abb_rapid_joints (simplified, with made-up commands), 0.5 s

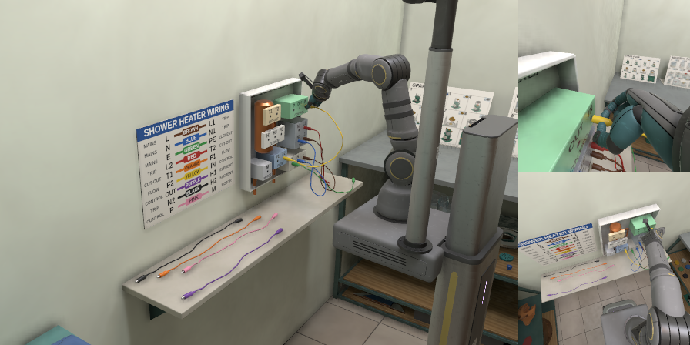R joints -15 9 -35 104 134 -30 -59, 539 -219 348, 66 -2 -76, -3 -100 0, 2, tips 13 28 89, 15 47 92, 6 38 52. Torso joints 589. Base. Camera -510 1363 835, 59 -72 -37, -77 -63 1
MoveAbsJ [-15.2,9.1,-35.2,104.2,134.1,-29.7,-58.6], v10, fine, tool0;
g_MoveTo 1.5;
Set_thumb [12.8,28.3,89.4];
Set_index [15.4,46.8,92.0];
Set_middle [5.5,38.0,52.3];
Set_torso [588.7];
Set_base [0.0,0.0,0.0];

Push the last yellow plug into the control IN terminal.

MoveAbsJ [-15.1,10.4,-35.0,102.9,134.6,-29.9,-58.3], v20, fine, tool0;
g_MoveTo 0.0;
Set_thumb [17.5,45.7,79.5];
Set_index [19.5,29.5,79.0];
Set_middle [5.5,38.1,52.2];
Set_base [0.1,-0.1,0.0];
